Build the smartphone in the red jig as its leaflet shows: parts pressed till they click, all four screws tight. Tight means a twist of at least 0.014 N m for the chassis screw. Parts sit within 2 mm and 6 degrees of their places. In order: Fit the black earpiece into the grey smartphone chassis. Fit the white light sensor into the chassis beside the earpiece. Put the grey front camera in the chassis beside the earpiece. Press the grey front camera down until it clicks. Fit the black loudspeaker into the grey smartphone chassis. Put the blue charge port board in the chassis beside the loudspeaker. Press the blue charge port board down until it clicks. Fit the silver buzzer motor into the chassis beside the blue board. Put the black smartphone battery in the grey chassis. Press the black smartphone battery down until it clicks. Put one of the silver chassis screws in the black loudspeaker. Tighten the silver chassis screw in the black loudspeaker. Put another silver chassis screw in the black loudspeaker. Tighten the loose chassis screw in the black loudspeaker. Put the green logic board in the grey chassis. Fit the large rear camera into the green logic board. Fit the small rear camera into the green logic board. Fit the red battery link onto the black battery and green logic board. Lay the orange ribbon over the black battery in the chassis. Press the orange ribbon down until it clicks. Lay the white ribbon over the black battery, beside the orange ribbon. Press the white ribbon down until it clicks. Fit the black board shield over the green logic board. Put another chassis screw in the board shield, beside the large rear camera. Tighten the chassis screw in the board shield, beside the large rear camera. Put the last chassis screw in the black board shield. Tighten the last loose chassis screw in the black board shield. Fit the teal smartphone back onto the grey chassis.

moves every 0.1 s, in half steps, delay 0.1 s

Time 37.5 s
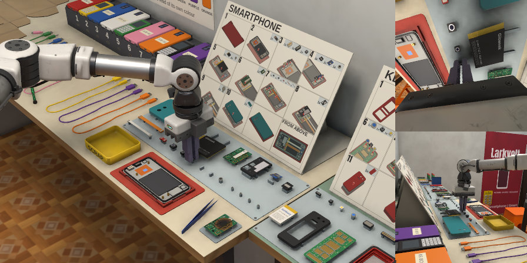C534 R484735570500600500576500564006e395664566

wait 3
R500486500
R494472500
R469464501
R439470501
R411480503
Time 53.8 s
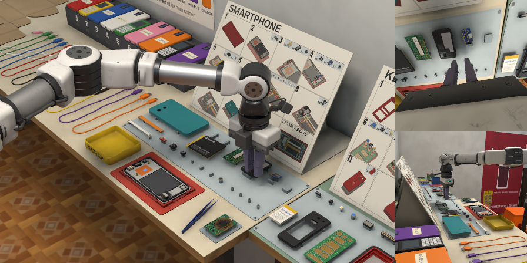C534 R522729548499600499571500430017e430663552

R566502514
R542502511501498499500
R520502508
hold
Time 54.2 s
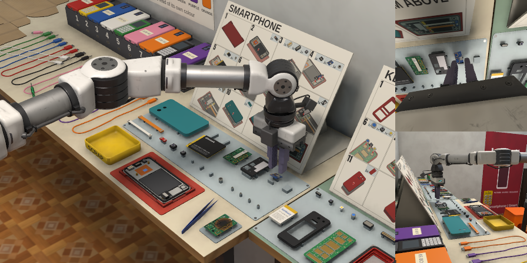C534 R534730550499600499573500432017e444664541

hold
R500500500
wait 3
R500504500500498500500
R500510500501496499500
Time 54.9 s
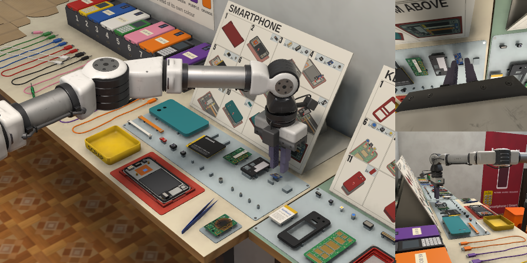C534 R534730550499600499573500431017e445664541

R499514499
R497516500500496500500
R497514500
R497516500501496501500
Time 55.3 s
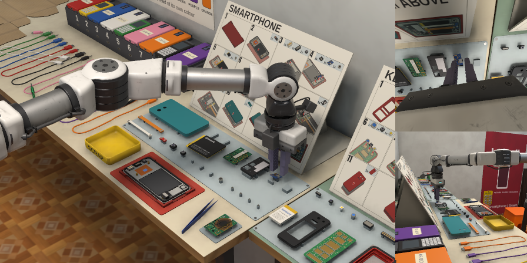C534 R534732550500600500574500433017e445665541

R499514499
R497514500501498499500
R499508501
R499504501500498500500
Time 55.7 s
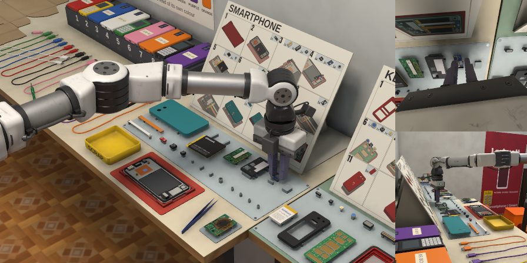C534 R534735550500600500576500435017e444667541

hold
hold
hold
R500502500500500500482
hold
